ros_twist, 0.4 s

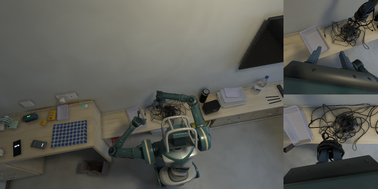R 529 -10 291, 0 0 -100, 19 -98 0, 14. L 419 191 317, 48 -31 -82, -54 -84 0, 60. Base. Camera -296 233 1998, 50 -5 -86, -21 -98 -7

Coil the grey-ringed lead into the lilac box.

right_twist: {linear: {x: 0.000, y: 0.000, z: 0.000}, angular: {x: 0.00, y: 0.00, z: 0.00}}
right_gripper: {position: 0.000}
left_twist: {linear: {x: 0.000, y: 0.000, z: 0.000}, angular: {x: 0.00, y: 0.00, z: 0.00}}
left_gripper: {position: 0.060}
cmd_vel: {linear: {x: 0.020, y: 0.142}, angular: {z: 0.530}}
